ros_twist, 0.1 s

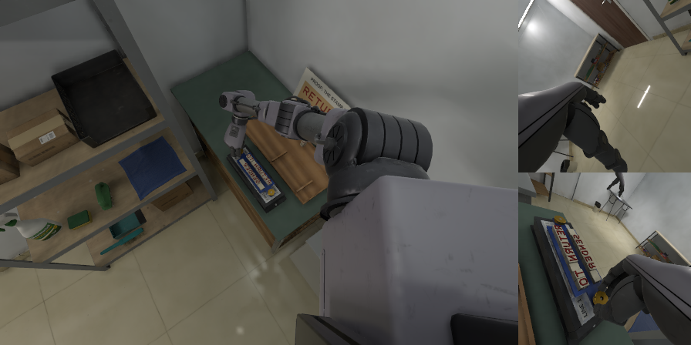R 311 -545 862, 0 0 -100, 25 97 0, 21, tips 15 28 124, 22 64 125, 5 63 125, -12 43 55, -28 40 51. L 277 281 933, -1 34 -94, -92 -37 -13, 96, tips 15 12 123, 26 -105 124, 5 -106 125, -16 -106 122, -40 -102 103. Base. Head -83 66. Camera 168 -59 1751, 5 -40 -91, -99 -12 0

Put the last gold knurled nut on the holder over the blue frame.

right_twist: {linear: {x: 0.007, y: -0.003, z: 0.000}, angular: {x: -0.02, y: -0.07, z: -2.03}}
right_gripper: {position: 0.006}
right_thumb: {thumb_x: 0.000, thumb_y: 0.000, thumb_z: 0.000}
right_index: {index_x: 0.000, index_y: 0.000, index_z: 0.000}
right_middle: {middle_x: 0.000, middle_y: 0.000, middle_z: 0.000}
right_ring: {ring_x: 0.000, ring_y: 0.000, ring_z: 0.000}
right_little: {little_x: 0.000, little_y: 0.000, little_z: 0.000}
left_twist: {linear: {x: 0.000, y: 0.000, z: 0.000}, angular: {x: 0.00, y: 0.00, z: 0.00}}
left_gripper: {position: 0.096}
left_thumb: {thumb_x: 0.000, thumb_y: 0.000, thumb_z: 0.000}
left_index: {index_x: 0.000, index_y: 0.000, index_z: 0.000}
left_middle: {middle_x: 0.000, middle_y: 0.000, middle_z: 0.000}
left_ring: {ring_x: 0.000, ring_y: 0.000, ring_z: 0.000}
left_little: {little_x: 0.000, little_y: 0.000, little_z: 0.000}
cmd_vel: {linear: {x: 0.000, y: 0.000}, angular: {z: 0.00}}
head: {pan: 0.00, tilt: 0.00}
